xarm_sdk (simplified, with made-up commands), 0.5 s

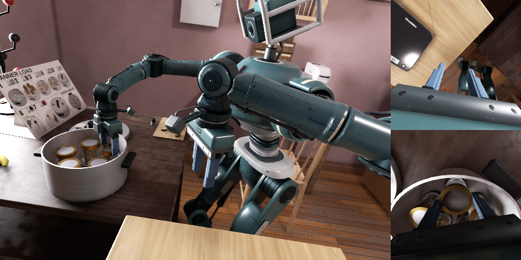R 546 -140 111, -1 -1 -100, -41 91 0, 67. L 396 298 286, 0 0 -100, 0 -100 0, 48. Base. Camera 610 652 588, -41 -80 -44, -91 40 12
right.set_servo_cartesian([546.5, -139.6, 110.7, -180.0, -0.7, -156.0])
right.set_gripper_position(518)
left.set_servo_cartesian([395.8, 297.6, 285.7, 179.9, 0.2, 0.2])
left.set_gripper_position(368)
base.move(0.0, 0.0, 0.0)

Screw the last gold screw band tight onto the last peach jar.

right.set_servo_cartesian([546.4, -140.5, 104.2, -179.7, -0.6, -198.6])
right.set_gripper_position(441)
